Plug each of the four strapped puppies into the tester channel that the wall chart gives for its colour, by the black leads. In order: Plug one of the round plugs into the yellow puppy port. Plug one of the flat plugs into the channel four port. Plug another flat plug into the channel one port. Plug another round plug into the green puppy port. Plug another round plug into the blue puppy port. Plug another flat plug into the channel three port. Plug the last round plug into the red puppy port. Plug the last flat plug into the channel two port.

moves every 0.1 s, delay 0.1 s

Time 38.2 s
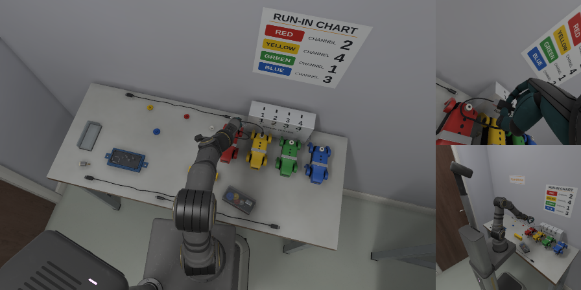C567 R520758370529594520553467578006t515525590i516549592m506538553e485670282

R566494510485500482500
R565493515485497482500
R565492518485496482500
R564492520486494482500
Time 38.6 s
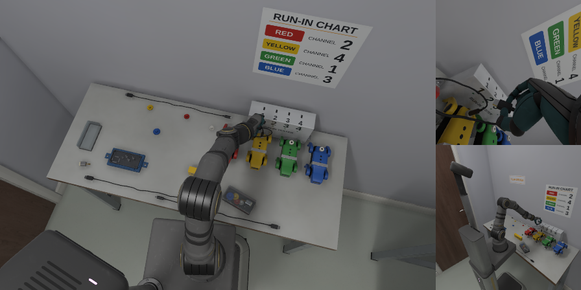C567 R539757372545589505548471583006t515525590i516550592m506538553e487673288

R564493522487493482500
R564497522488492482500
R562502523489491482500
R555509524490491483500
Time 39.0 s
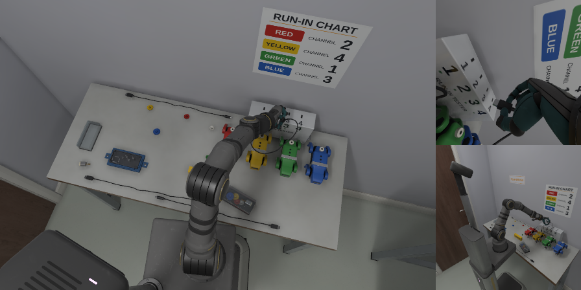C567 R561754378562579495537476590006t515525590i516550592m506538553e492679299

R548515524492492485500
R536519522494494489500
R526521519496496492500
R515519516
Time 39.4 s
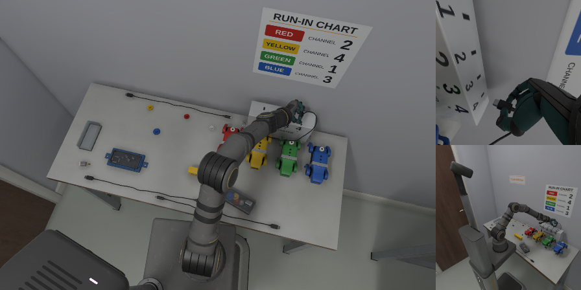C567 R578758385574566493525481595006t515525590i516550592m506538553e498689309

R508516512
Rt501513494i502487492
R500505503t500508497i501491495
Rt500506497i500493496
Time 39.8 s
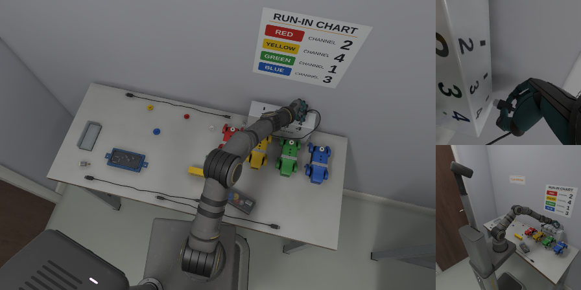C567 R582763389577563493523482596006t515525591i516549592m506538553e501696313

Ri500493496
hold
hold
R500501502
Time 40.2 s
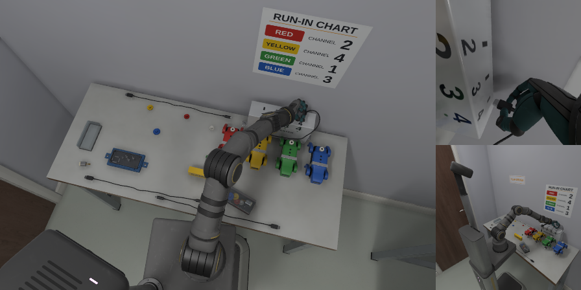C567 R582764389577563493523482596006t516525591i515550592m506538553e501697313

R500504503
R500506503
R500508501
R500507500
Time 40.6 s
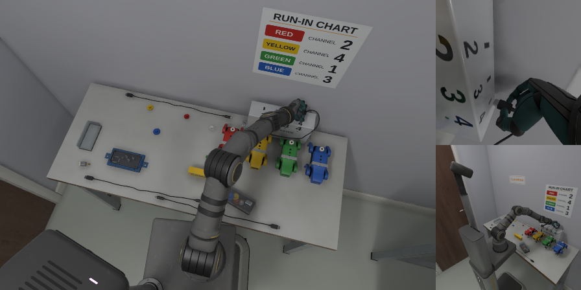C567 R582766390577563493523482596006t516525591i515550592m506538553e501698314

R500506500
R500505500
R500504500
R499504500
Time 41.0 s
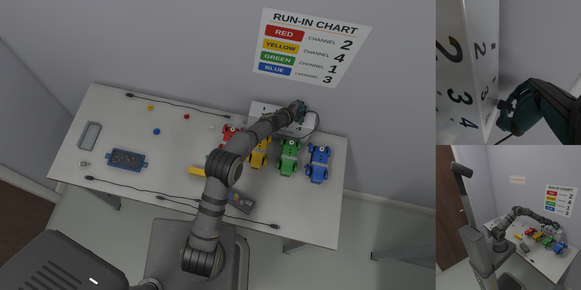C567 R582767390577563494523482596006t515525590i515550592m506538553e501699315

R498504500t501507497i502492495
R497505500t501509496i502490494
R497505500t501510496i502489494
R498505500t501512495i502488493
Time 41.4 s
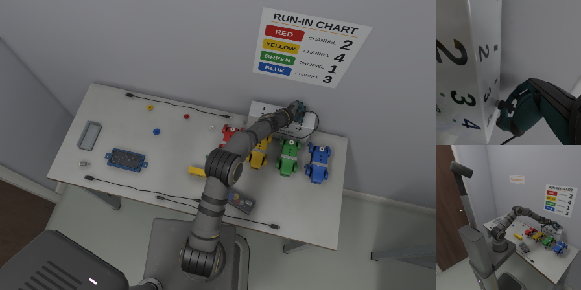C567 R582768390577563494523482596006t515525590i515550591m506538553e501699315

Rt501513494i503487492
Rt502515493i503485491
Rt502514493i500485490
hold
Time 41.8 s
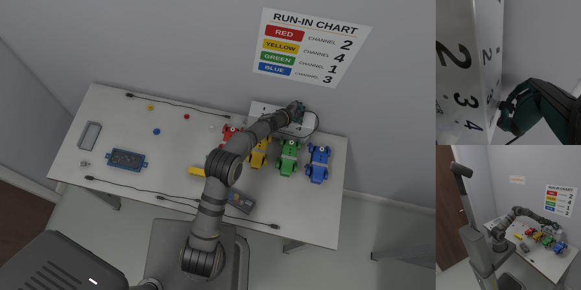C567 R581769390577563494523482596006t514526590i515550592m506538553e501699315

hold
hold
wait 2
R501504500500500501500
R501506501500500503500t503517491i503483489
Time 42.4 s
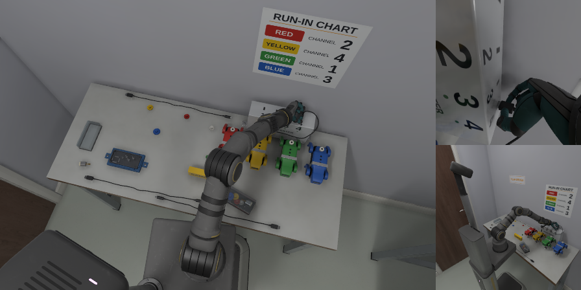C567 R581769390577563494523482596005t515526590i516550592m506538553e501699315

R502508501500500505500t503518491i503482488
R502510502500500507500
R503510501500500508500t504518490
R502510501500499508500
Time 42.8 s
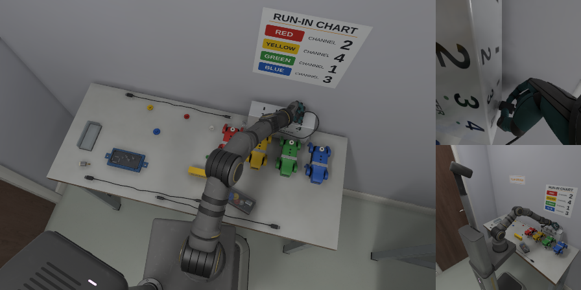C567 R581769390574566494524482595006t514526590i515550592m506538553e502700315

R501509501
R500508502499499502500
hold
R500508501499500500500
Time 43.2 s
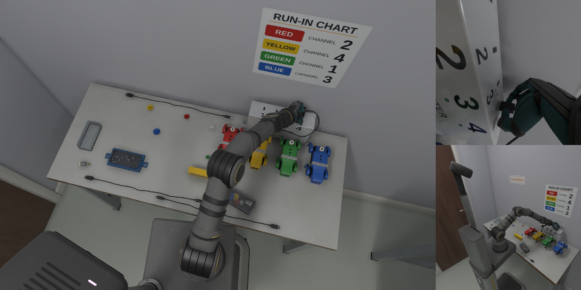C567 R582770391570571495524483596005t513526590i515550592m506538553e503700315

R501506501
R501504501
hold
hold
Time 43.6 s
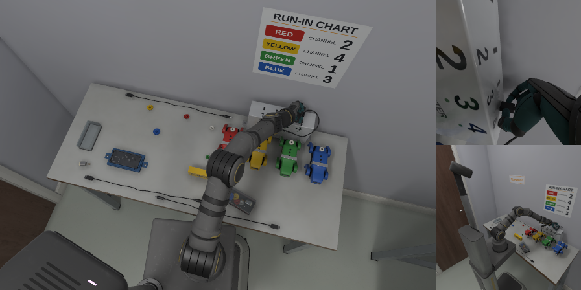C567 R582770391571571495524483596005t513526590i515550592m506538553e503700315

hold
R501501502
R501499501t505513494i503485491
R501500501502500500500t502505498i501495497
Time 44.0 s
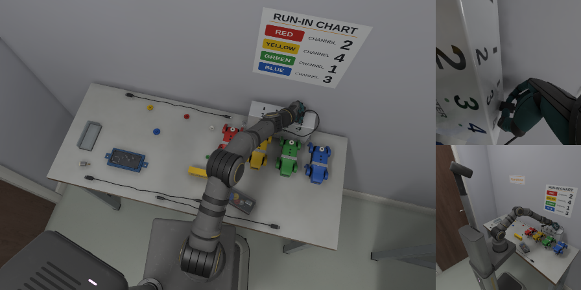C567 R582770391570571494524484596005t513526590i516550592m506538553e502700315

R500500500504500499500t500499500i500501500
R500501500505500499500
R499501500506500499500t500497500i500502500
R499501500504500499500t500497500i500503500
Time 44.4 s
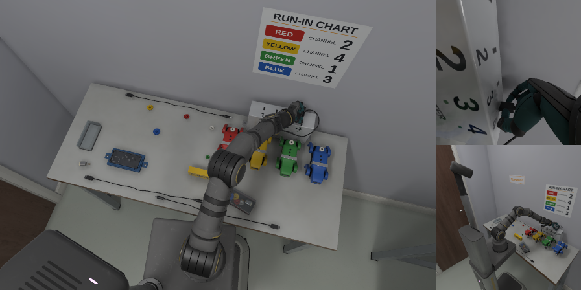C567 R582770391571570497524480595007t513525590i515551592m506538553e503699314

Rt500497500
R498497499t500494500i499508499m500499503
R496494499t501498500i499504499m500500505
R494487498t500494500i498508499m500500505
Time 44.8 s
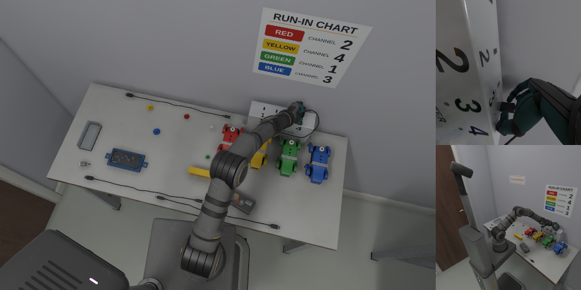C567 R581770391572570499524477594014t513520590i515556592m506537554e505698313

R493481498t499491501i498513500m500500505
R493473497i498515499m500500504
R493466497i498513499m500499504
R493462497t501497500i499509498
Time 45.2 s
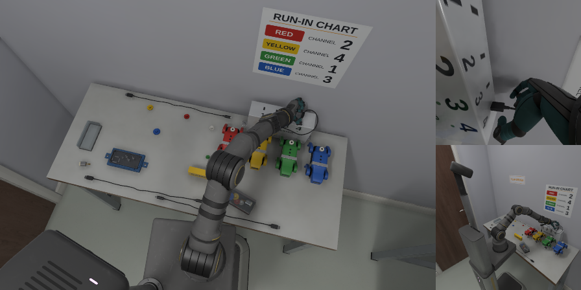C567 R579764390572570499524477594028t512512591i513568591m506537560e502695311

R494463498t501499500
R496468498
R498475498i500496501
R499484498i501494502
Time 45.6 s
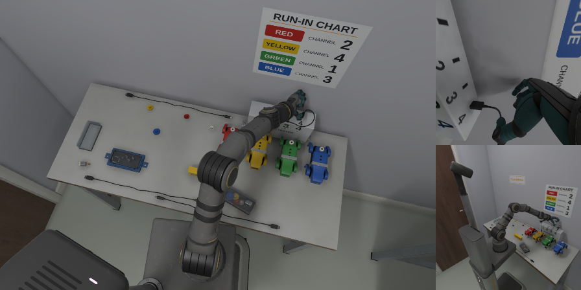C567 R577751389572570499524477594033t513510591i512575590m506536562e497688308

R500492499m500500501
hold
hold
Ri500499500
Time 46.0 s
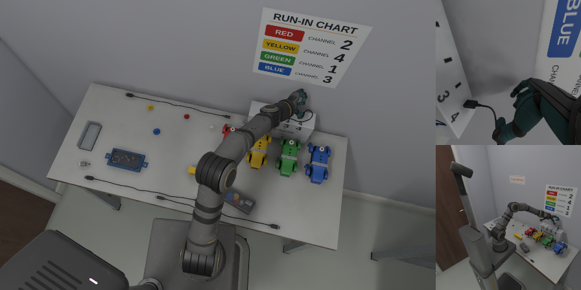C567 R577749389572570499524477594030t513510591i513569592m506536563e496687307

hold
hold
hold
R500500499
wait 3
R500498499502502497500
R499495498504503494500e492500502
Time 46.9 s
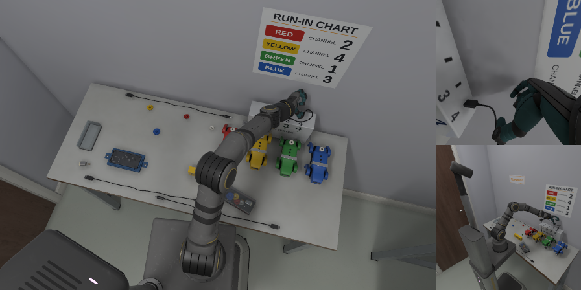C567 R577749389572570499524477594030t513510591i513569592m506536563e496687307

R498491498506505490500
R498488498508506487500
R497485498510507484500
R497483498511507482500
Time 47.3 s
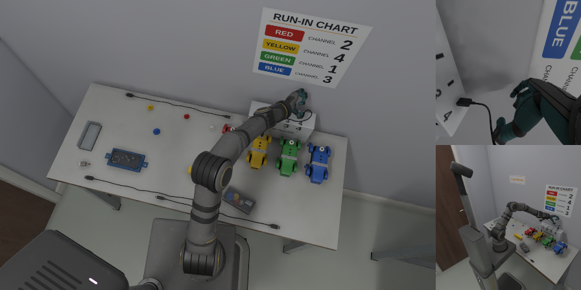C567 R576745388580559499526466590030t513510591i513569592m506536563e493687308

R496483498512508481500
R496483498512509481500
R497483498512509481500
R497483498512509481500
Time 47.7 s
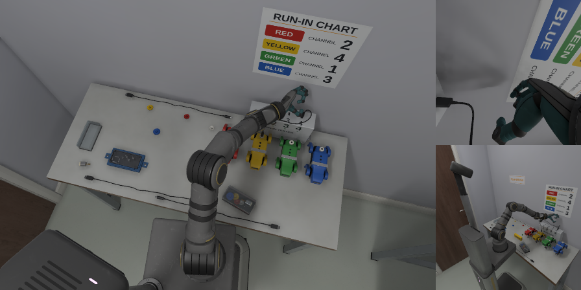C567 R576740387590543498525451583030t513510591i513569592m506536563e490689310

R497484498511508481500
R497486498510507483500
R498488498508506486500
R499491498506505490500
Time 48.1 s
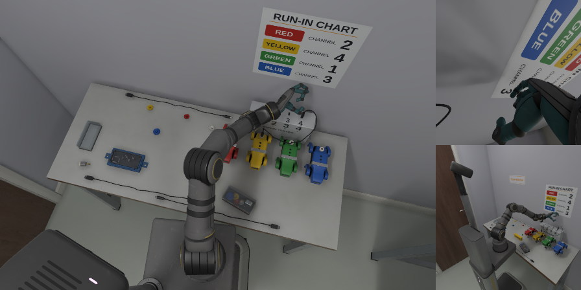C567 R575734387597523494520435574030t513510591i513569592m506536563e487694314

R499494499504503494500
hold
hold
hold
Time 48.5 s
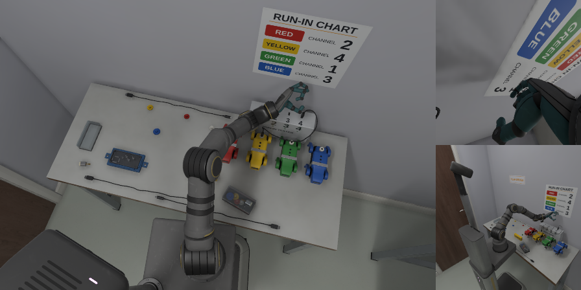C567 R574732386598518492519432571030t513510591i513569592m506536563e487696315

hold
hold
hold
hold
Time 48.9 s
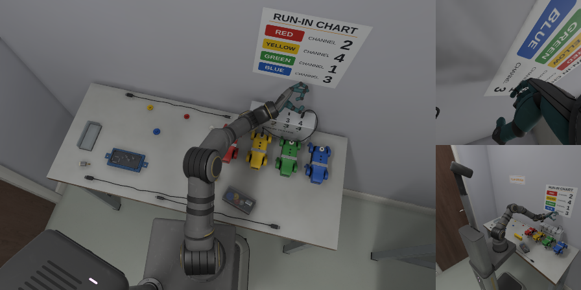C567 R574732386598518492519432571030t513510591i513569592m506536563e487696316

hold
hold
R491499499501500502500t500497502i500504503
R479499498501499505500t500492508i500509509
R462498496502498509500t500488512i500514513
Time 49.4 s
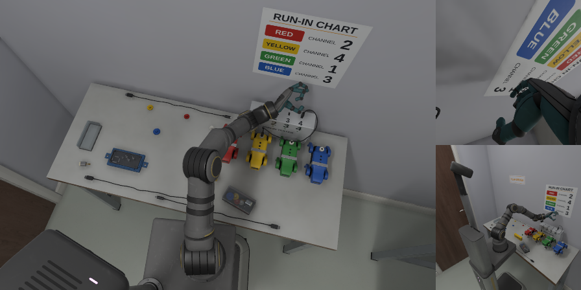C567 R573732386598519492519432570032t513509592i513571593m506536563e487696315

R450498495502497512500t500488511i500512510
R440498494503497515500t500491507
R434498494503497517500t501496503
R430498493503497518500t500498500
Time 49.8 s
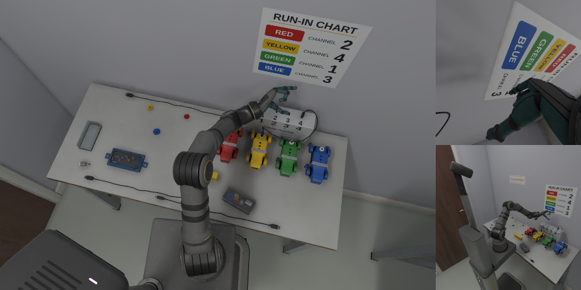C567 R557732385595532496526433569054t513495605i513585605m506536563e482688309

R429497493504497518500
R429497493504498518500
R429498493503498518500
R429498493503497519500t499500500
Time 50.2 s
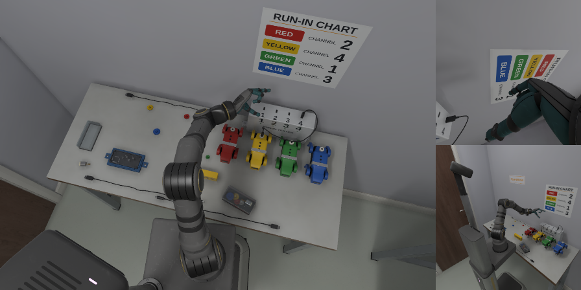C567 R533732383586551501537436567054t513494604i513585605m506536563e477680300

R429498493503497519500
R430497493503497519500
R430498493503497518500
R430498494503497518500
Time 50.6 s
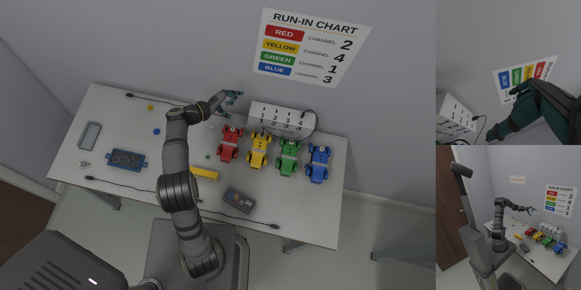C567 R509732382573568507547442566054t513494604i513585605m506536563e474675292

R431499494504497518500
R435498494503497517500
R440499494503497516500
R452499495502498513500
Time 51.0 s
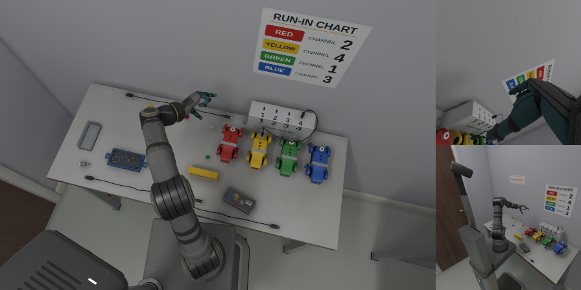C567 R486732380559580513555449566054t513494604i513585605m506536563e472674289

R464499496502499510500
R479500498501499506500
hold
hold
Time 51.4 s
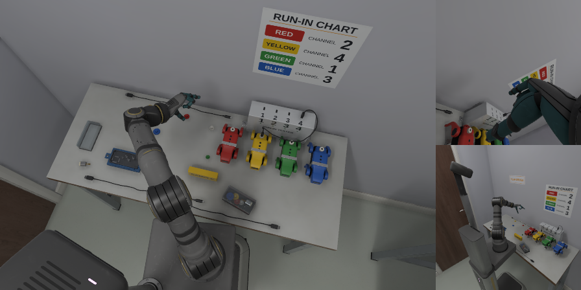C567 R474732379549586515559454566054t513494604i513585605m506536563e470674288

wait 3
R501499500
hold
R502498501
hold
R502499501
hold
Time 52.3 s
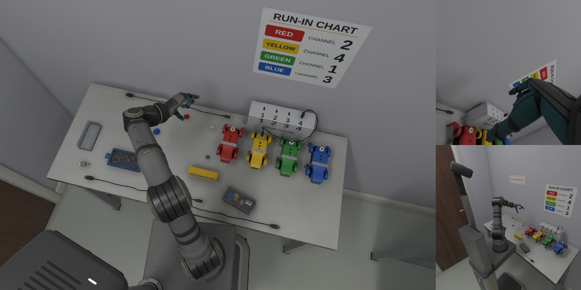C567 R473732379549586515559454566054t513494604i513585605m506536563e470674288

hold
B503503500
B510512500
B521523500
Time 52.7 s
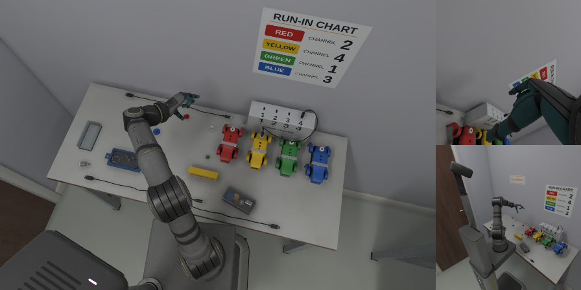C567 R472731380549586516560454566054t513494604i513585605m506536563e468674289

B530534500
B536540500
B536541500
B533537499
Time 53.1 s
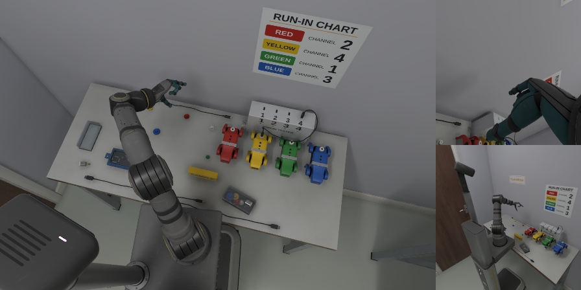C567 R458732397549586515559454566054t513494604i513585605m506536563e454674305

B526529499
B516518500
hold
hold
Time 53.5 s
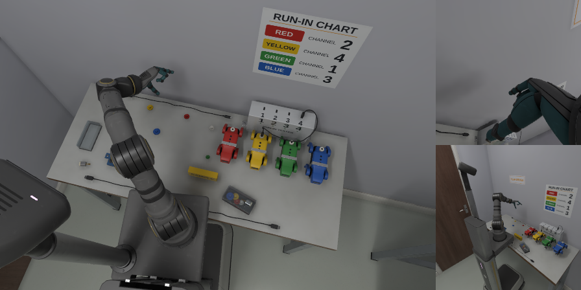C567 R450732405549586515559454566054t513494604i513585605m506536563e447674313

hold
hold
hold
hold
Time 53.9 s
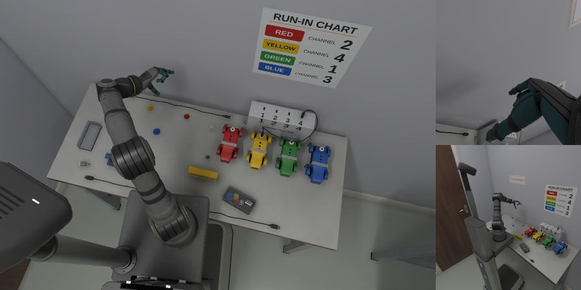C567 R451732405549586515559454566054t513494604i513585605m506536563e447674313

hold
R495506503501499503500
R487514506501499506500
R477524511502498511500
R469532514503498514500
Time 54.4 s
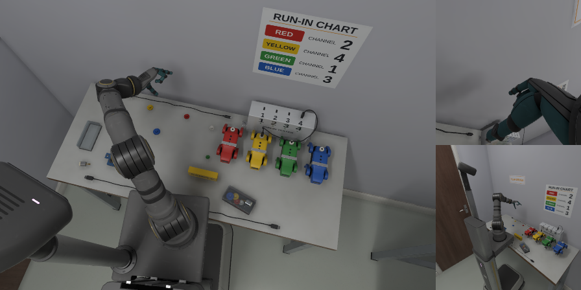C567 R448734406546587517561456566054t513494604i513585605m506536563e447674314

R463538517503497517500
R459543519504496519500
R456545520504496520500
R456546520504496520500
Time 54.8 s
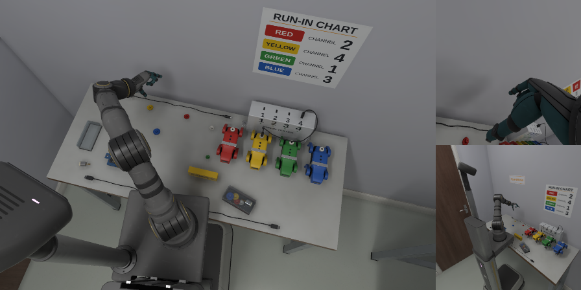C567 R435747412528594521566465567054t512494604i513585605m506536563e443679319

R455546520504496521500
R455547520504496521500
R456547520505496521500
R455547520505495521500
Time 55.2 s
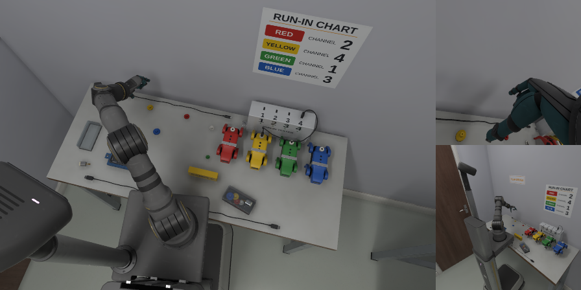C567 R418765420503596527570479568054t512494604i513585605m506536563e438689329

R455547520505495521500
R455547520504495521500
R458547519504496520500
R461547518504496519500e484541515
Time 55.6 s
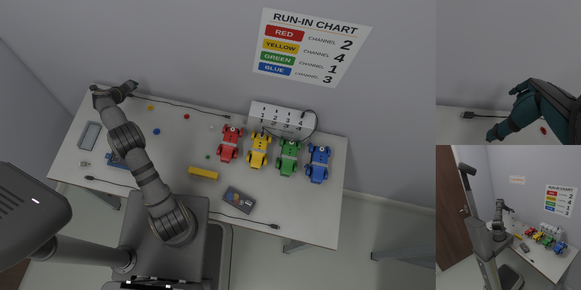C567 R402780427480593531570491571054t512494604i513585605m506536563e433700336

R467544515504497515500
R475539511503497512500
R484530507502498508500
R492522504
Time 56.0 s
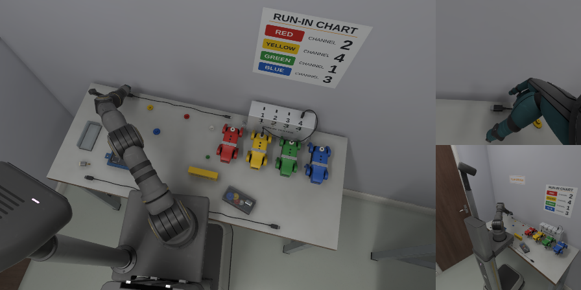C567 R393793431466588534569499572054t512494604i513585605m506536563e430710339

R497513502
hold
hold
hold
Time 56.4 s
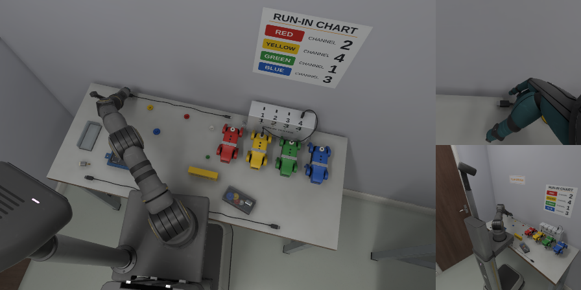C567 R391797431464587534568500573054t512494604i513585605m506536563e429715340

hold
R503504503500499500500
R504509505500498500500
R505516509500497500500
R505519510
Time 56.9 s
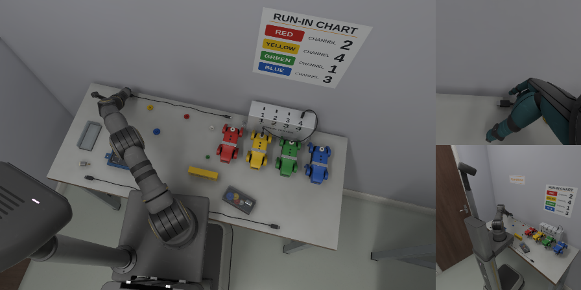C567 R391799432463587533568500574054t512494604i513585605m506536563e429716340

R504519508500498500500
R503516505
R502513502
R502509500
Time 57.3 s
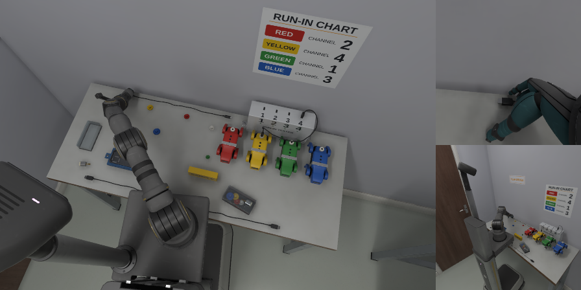C567 R392806435463587532566500575054t512494604i513585605m506536563e430724342

R501506497
R499502493
R498500489
R497499485
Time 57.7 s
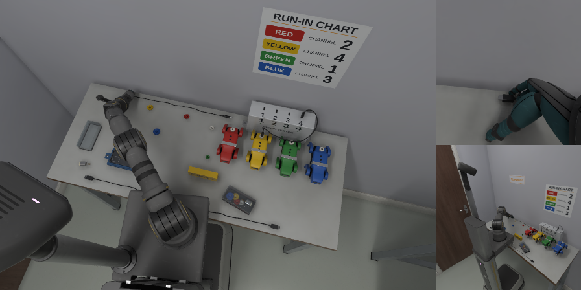C567 R392807433463587533566500575054t513494604i513585605m506536563e429723342

R496499483
R497499483t500503500i500498500
R498496486t500506497i500493495
R499493489t500511492i500489490
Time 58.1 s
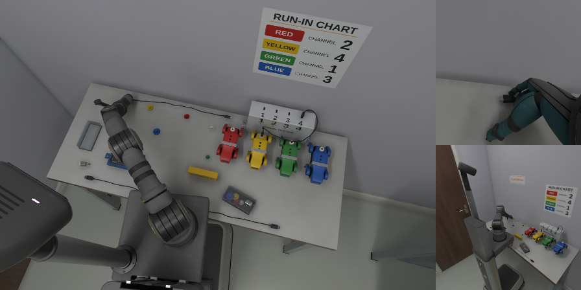C567 R391807428463587533566500575049t513497604i513581605m506536563e426719340

R501490493501499501500t500512486i500488486
R503489497501498502500t500510488i500490489e496487494
R506492499502497502500t500510492i500490494e496489494
R508494501502497503500t501510497i501490499
